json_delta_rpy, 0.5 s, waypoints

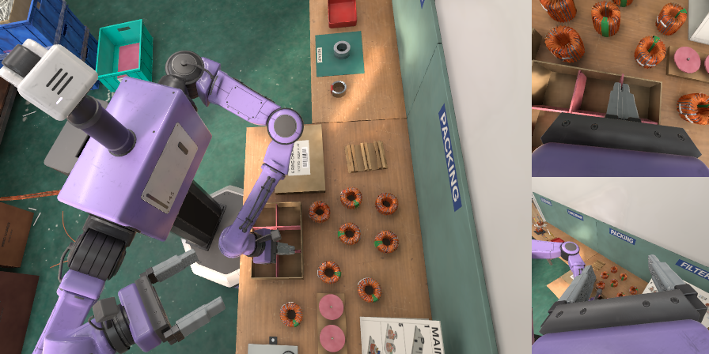R 377 -206 581, 58 76 -29, 81 -51 29, 94. L 420 -56 71, 60 22 -77, 34 -94 0, 2. Base. Camera 582 -177 1165, -26 27 -92, 92 35 -16

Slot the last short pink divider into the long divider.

{"right": {"position": {"x": -0.1, "y": 0.0, "z": 0.0}}, "left": {"position": {"x": -0.7, "y": -0.3, "z": -14.3}, "rotation": {"roll": -0.1, "pitch": 0.0, "yaw": 0.0}, "grip": 0.00}}
